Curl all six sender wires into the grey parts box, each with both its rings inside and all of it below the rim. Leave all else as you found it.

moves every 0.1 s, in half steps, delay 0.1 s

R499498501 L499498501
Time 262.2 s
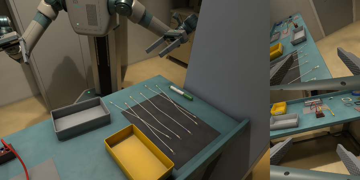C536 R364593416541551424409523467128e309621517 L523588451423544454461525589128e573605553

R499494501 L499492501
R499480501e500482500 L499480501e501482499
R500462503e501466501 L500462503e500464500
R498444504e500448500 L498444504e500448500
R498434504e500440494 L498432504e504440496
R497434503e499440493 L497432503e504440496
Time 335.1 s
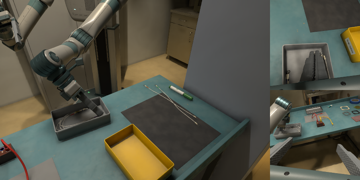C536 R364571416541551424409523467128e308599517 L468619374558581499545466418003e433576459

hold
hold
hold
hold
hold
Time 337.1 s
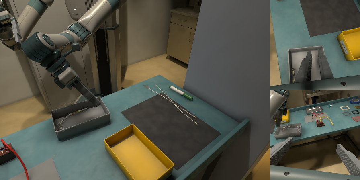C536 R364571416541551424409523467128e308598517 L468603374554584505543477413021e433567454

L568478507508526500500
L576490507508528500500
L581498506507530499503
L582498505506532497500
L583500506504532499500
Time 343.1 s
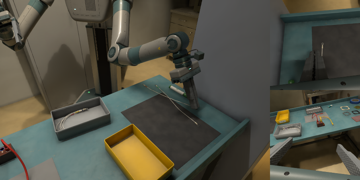C536 R364571416541551424409523467128e308598517 L562608380534586462425500433003e480590453

L468360536e439404439
L468362536e438392441
L471364536e449394447
L474370533e450388451
L481380526e461390457
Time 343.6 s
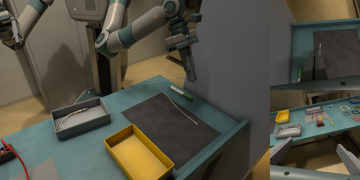C536 R364571416541551424409523467128e308598517 L556583386534586462425500433003e470573443

L486390517e463384461
L491402508e477402470
L492412500e478408477
L486422494e473416484
L476428487e471426489
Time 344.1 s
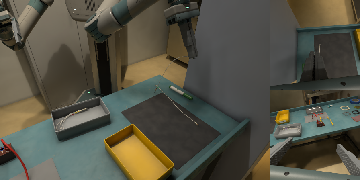C536 R364571416541551424409523467128e308598517 L553560388534586462425500433003e462548435

L465436481500498500500e470444495
L455442474
L446450466500496500500
L439458462499496499500
L426464455499496499500
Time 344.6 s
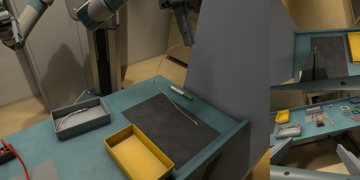C536 R364571416541551424409523467128e308598517 L545549383535586463427500432003e457539434

L418470449499496499500
L405478441500496500500
L397484436499494499500
L388488430497494500500e457500516
L384492428497494500500e466502513
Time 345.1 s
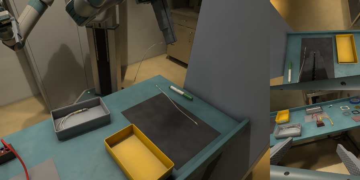C536 R364571416541551424409523467128e308598517 L526544371537586464429501429003e447535437

L383494427497494500500
L383496427499494501500
L388496433
L398496437497496500500
L413496447497496500500
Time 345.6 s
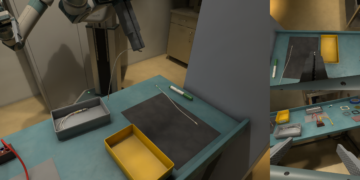C536 R364571416541551424409523467128e308598517 L502544356539586466433501426003e440533440

L432496458
L453496471
L471498481
L486498491
L494498497
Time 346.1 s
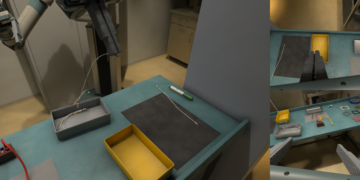C536 R364571416541551424409523467128e308598517 L489543348540585466434500425003e438529440

hold
hold
hold
L503498503500498500500
hold
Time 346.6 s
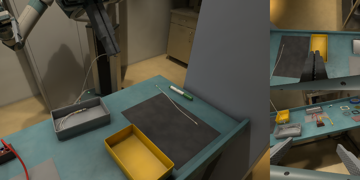C536 R364571416541551424409523467128e308598517 L488543347539585465434500425003e438529440

hold
hold
hold
hold
hold
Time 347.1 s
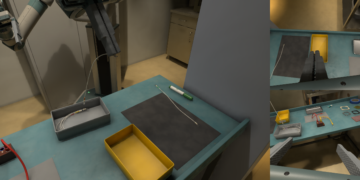C536 R364571416541551424409523467128e308598517 L488543347540585466435500424003e438528440

hold
hold
hold
L506518506
L510540510
